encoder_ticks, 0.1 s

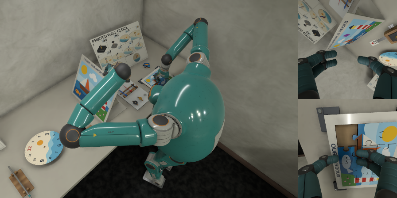R joints 71 94 -98 142 -119 57 -95, 249 -319 14, 3 1 -100, 97 -22 3, 38, tips 0 -28 130, 12 27 131, -12 27 131. L joints 92 64 -41 138 78 -95 28, 404 102 350, 61 -22 -76, -26 85 -46, 45, tips 0 31 130, 12 -31 131, -12 -31 131. Torso joints 475. Base. Camera -60 604 1077, 24 -56 -80, -88 -47 7
2852,3122,938,3663,691,2693,962,38,0,-28,130,12,27,131,-12,27,131,3095,2773,1579,3619,2935,969,2364,45,0,31,130,12,-31,131,-12,-31,131,475,0,0,2048

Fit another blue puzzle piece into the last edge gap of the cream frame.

2858,3130,943,3669,702,2697,956,45,0,-32,130,12,30,131,-12,30,131,3095,2773,1579,3619,2935,969,2364,45,0,32,130,12,-31,131,-12,-31,131,475,0,0,2048
